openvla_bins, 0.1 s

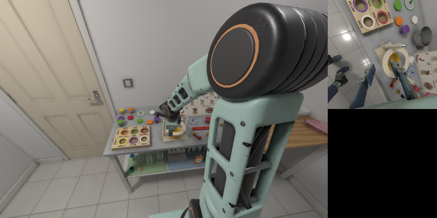R 41 134 709, 1 52 85, 3 -85 52, 52. Base. Camera 1557, 0 -80 -59

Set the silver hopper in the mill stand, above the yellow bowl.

118 112 130 126 126 126 91 128 128 128
